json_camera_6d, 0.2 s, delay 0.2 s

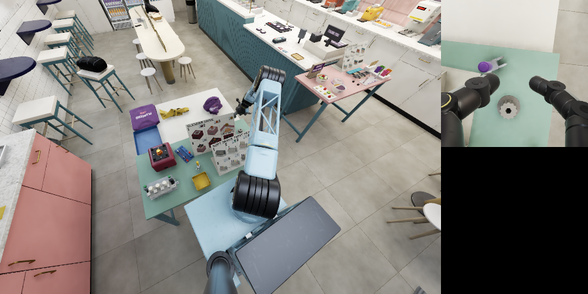R 167 -302 1398, -17 23 96, 88 -40 26, 38, tips 0 -32 176, 30 122 159, 0 30 178, -30 123 159. Base. Camera 1164, 0 -54 -84
{"arm": {"position": [0.167, -0.302, 1.398], "rotation": [-0.445, -0.886, 0.130, 0.879, -0.404, 0.255], "gripper": 0.038, "thumb": [0.000, -0.032, 0.176], "index": [0.030, 0.122, 0.159], "middle": [0.000, 0.030, 0.178], "ring": [-0.030, 0.123, 0.159]}, "base": [0.000, 0.000, 0.000]}

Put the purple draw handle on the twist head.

{"arm": {"position": [0.156, -0.304, 1.399], "rotation": [-0.681, -0.728, 0.081, 0.698, -0.610, 0.376], "gripper": 0.038, "thumb": [0.000, -0.031, 0.176], "index": [0.030, 0.125, 0.157], "middle": [0.000, 0.030, 0.178], "ring": [-0.030, 0.125, 0.157]}, "base": [0.000, 0.000, 0.000]}
